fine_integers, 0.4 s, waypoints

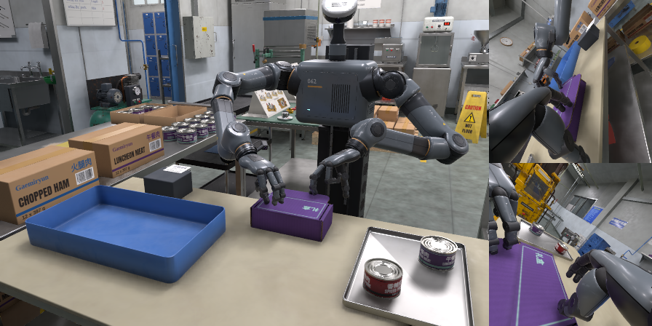R 697 52 939, 18 32 -93, 46 81 37, 43, tips 17 18 123, 26 77 125, 6 78 124, -13 40 67. L 529 158 920, 36 6 -93, -67 71 -21, 89, tips 17 6 123, 28 -99 125, 6 -100 124, -13 -40 67. Base. Camera 1543 490 1371, -80 -50 -32, -52 85 -2
69709,5194,93936,7618,28936,5598,4320,1731,1789,12310,2632,7735,12462,560,7783,12446,-1310,4019,6653,52942,15801,91954,-10721,25628,-1114,8939,1670,644,12346,2833,-9879,12497,560,-10010,12404,-1310,-4017,6679,0,0,0

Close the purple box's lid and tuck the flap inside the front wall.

69880,5298,93336,7614,28957,5595,4502,1671,1533,12361,2657,7707,12474,560,7776,12462,-1297,4017,6679,53387,15838,89354,-11208,26715,-826,8944,1659,643,12347,2834,-9986,12495,560,-10021,12488,-1325,-4005,6591,-2,1,5
